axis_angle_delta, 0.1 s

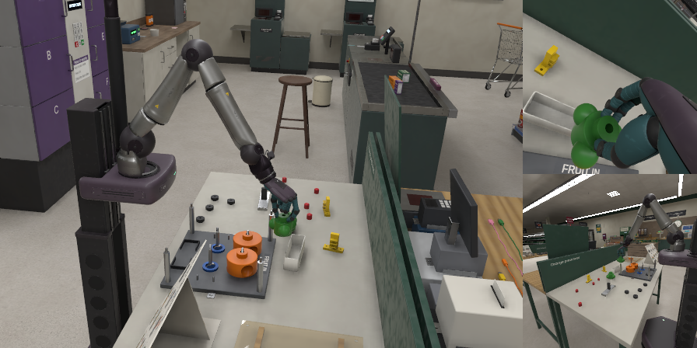R 564 -44 179, 0 -1 -100, 97 -24 0, 27, tips 15 25 124, 23 67 125, 5 67 125, -10 43 56, -22 41 51. Base. Camera 647 -1485 964, -10 91 -40, 99 13 4

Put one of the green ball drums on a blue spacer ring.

position: -6.0 -3.8 0.4; rotation: 0.00 0.00 1.00 24.3; gripper: 1.2; thumb: 0.1 2.6 -0.8; index: -0.2 -1.2 -0.4; middle: 0.0 -1.3 -0.5; ring: 0.0 -0.1 0.0; little: 0.1 -0.1 0.0
base: 0.0 0.0 0.0
